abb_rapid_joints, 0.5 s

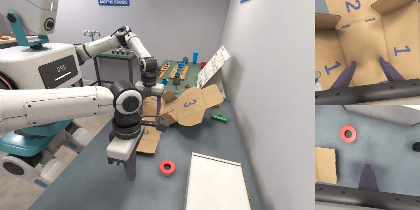R joints 115 45 -117 87 -73 85 -137, 513 -293 845, 0 -4 -100, -10 -99 4, 0. L joints 113 16 -118 82 -64 74 -39, 505 80 815, 0 1 -100, 99 -11 0, 80. Torso joints 216. Base. Camera 612 -553 1255, -9 85 -52, 99 12 3
T_ROB_R: MoveAbsJ [115.4,44.8,-116.6,86.8,-73.2,84.8,-137.3], vmax, fine, tool0;
T_ROB_R: g_MoveTo 0.0;
T_ROB_L: MoveAbsJ [113.3,16.0,-118.4,82.4,-64.2,73.8,-39.2], vmax, fine, tool0;
T_ROB_L: g_MoveTo 79.9;
Set_torso [215.7];
Set_base [0.0,0.0,0.0];

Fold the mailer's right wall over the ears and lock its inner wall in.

T_ROB_R: MoveAbsJ [115.3,44.7,-116.6,86.4,-73.1,84.8,-137.5], vmax, fine, tool0;
T_ROB_L: MoveAbsJ [112.1,14.2,-118.2,81.6,-64.6,72.6,-37.7], vmax, fine, tool0;
T_ROB_L: g_MoveTo 80.0;
Set_base [0.1,0.0,0.0];
